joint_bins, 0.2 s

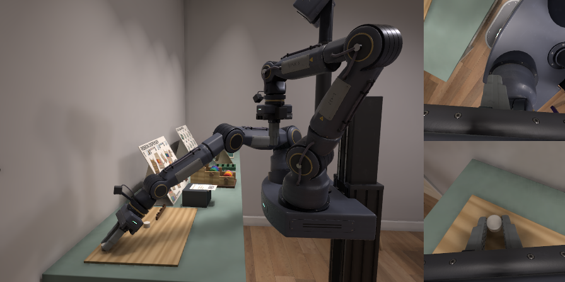R joints -42 98 -27 33 5 19 11, 670 271 25, 60 37 -71, 52 -85 0, 23. L joints -37 -18 18 128 -6 85 -5, 157 117 323, 0 0 -100, -87 -49 0, 0. Torso joints 540. Base. Camera 283 1052 444, 8 -99 -13, -100 -8 0

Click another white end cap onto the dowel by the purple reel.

125 118 130 136 128 130 126 0 128 128 128 128 128 128 128 1 128 128 128 128
